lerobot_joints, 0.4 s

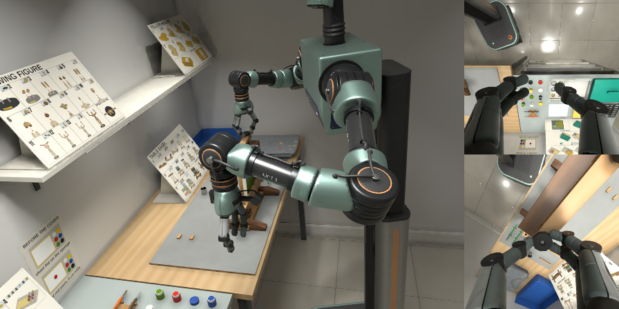R joints -3 62 131 66 -105 13, 358 -360 366, 0 0 -100, 92 40 0, 23, tips 0 -21 145, 12 20 146, -12 19 146. L joints 9 67 116 73 -108 -86, 409 434 417, 0 1 -100, 35 94 1, 41, tips 0 29 145, 12 -29 147, -12 -28 146. Torso joints 931. Base. Camera 329 1182 992, 6 -90 -42, -99 0 -15
{"right_j1.pos": -3.0, "right_j2.pos": 62.3, "right_j3.pos": 130.7, "right_j4.pos": 66.2, "right_j5.pos": -105.0, "right_j6.pos": 13.3, "right_grip.pos": 18, "right_thumb_x.pos": 0.0, "right_thumb_y.pos": -20.5, "right_thumb_z.pos": 145.0, "right_index_x.pos": 11.5, "right_index_y.pos": 20.2, "right_index_z.pos": 146.2, "right_middle_x.pos": -11.5, "right_middle_y.pos": 18.9, "right_middle_z.pos": 146.1, "left_j1.pos": 9.2, "left_j2.pos": 67.2, "left_j3.pos": 115.6, "left_j4.pos": 72.7, "left_j5.pos": -108.0, "left_j6.pos": -85.6, "left_grip.pos": 32, "left_thumb_x.pos": 0.0, "left_thumb_y.pos": 29.3, "left_thumb_z.pos": 145.5, "left_index_x.pos": 11.5, "left_index_y.pos": -28.7, "left_index_z.pos": 147.0, "left_middle_x.pos": -11.5, "left_middle_y.pos": -28.1, "left_middle_z.pos": 146.2, "t1.pos": 930.8, "forward.pos": 0.0, "left.pos": 0.0, "turn_left.pos": 0.0}

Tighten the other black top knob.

{"right_j1.pos": -3.0, "right_j2.pos": 62.3, "right_j3.pos": 130.9, "right_j4.pos": 66.1, "right_j5.pos": -105.0, "right_j6.pos": 65.7, "right_grip.pos": 6, "right_thumb_x.pos": 0.0, "right_thumb_y.pos": -11.7, "right_thumb_z.pos": 142.0, "right_index_x.pos": 11.5, "right_index_y.pos": 13.6, "right_index_z.pos": 144.3, "right_middle_x.pos": -11.5, "right_middle_y.pos": 12.3, "right_middle_z.pos": 144.1, "left_j1.pos": 9.2, "left_j2.pos": 67.2, "left_j3.pos": 115.6, "left_j4.pos": 72.7, "left_j5.pos": -107.9, "left_j6.pos": -85.6, "left_grip.pos": 33, "left_thumb_x.pos": 0.0, "left_thumb_y.pos": 29.4, "left_thumb_z.pos": 145.4, "left_index_x.pos": 11.5, "left_index_y.pos": -29.0, "left_index_z.pos": 146.7, "left_middle_x.pos": -11.5, "left_middle_y.pos": -28.2, "left_middle_z.pos": 146.1, "t1.pos": 930.9, "forward.pos": 0.0, "left.pos": 0.1, "turn_left.pos": 0.0}
